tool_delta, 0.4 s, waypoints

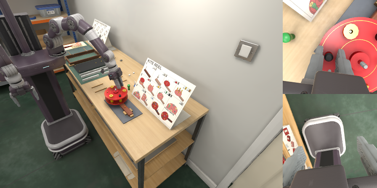R -715 656 725, 0 100 0, -80 0 -60, 94. L -149 654 887, 29 95 -14, -43 0 -90, 25. Base. Camera 755, 0 64 77, 100 0 0

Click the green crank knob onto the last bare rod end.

R500500500 L514496458501499498500
